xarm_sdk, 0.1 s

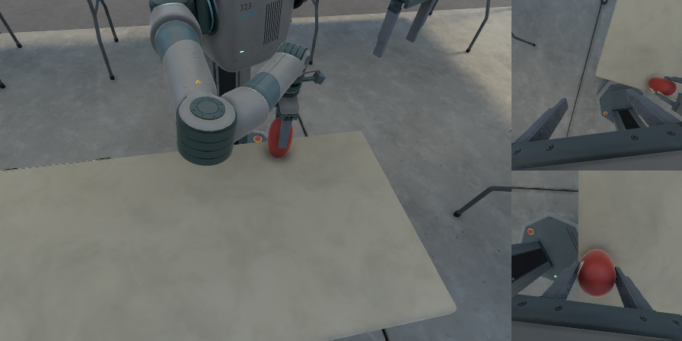R 353 -72 79, 1 0 -100, 86 -51 0, 74. L 432 228 326, 0 0 -100, 0 -100 0, 128. Base. Camera 841 -566 790, -47 39 -79, 59 81 5
right.set_servo_cartesian([352.6, -71.5, 79.4, 179.8, -0.4, 59.3])
right.set_gripper_position(490)
left.set_servo_cartesian([432.1, 228.4, 325.7, 180.0, 0.1, 0.0])
left.set_gripper_position(850)
base.move(0.0, 0.0, 0.0)

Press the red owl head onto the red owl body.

right.set_servo_cartesian([352.6, -71.6, 79.4, 179.8, -0.3, 59.3])
right.set_gripper_position(652)
left.set_servo_cartesian([431.6, 228.3, 326.0, 180.0, 0.1, 0.0])
base.move(-0.1, -0.1, 0.0)
